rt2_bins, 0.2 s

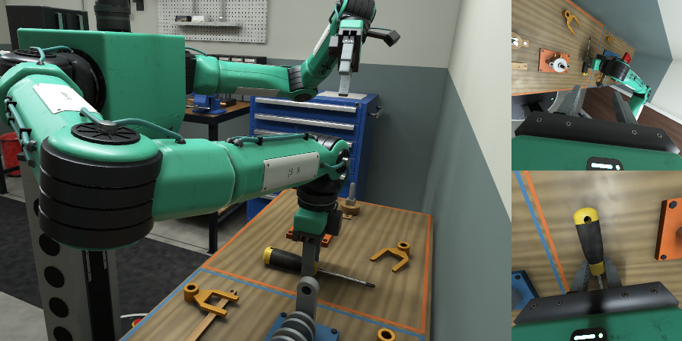R 550 -165 16, 0 1 -100, 10 100 1, 27. L 559 73 326, 0 -71 -70, 0 -70 71, 58. Base. Camera 616 -777 398, -26 91 -32, 96 29 4

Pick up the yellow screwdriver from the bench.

0 128 128 128 128 128 128 255 128 128 128 128 128 128 120 128 128 128
